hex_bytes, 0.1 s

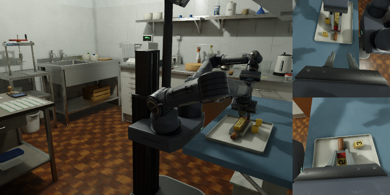R 521 406 1065, 36 79 49, 81 -1 -59, 27. L 592 307 1233, -34 81 -47, -81 0 58, 39. Base. Camera 456, 0 27 96, 100 0 0

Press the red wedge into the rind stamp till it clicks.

80C8007F1800800800FF5800800800800800800A49800800800
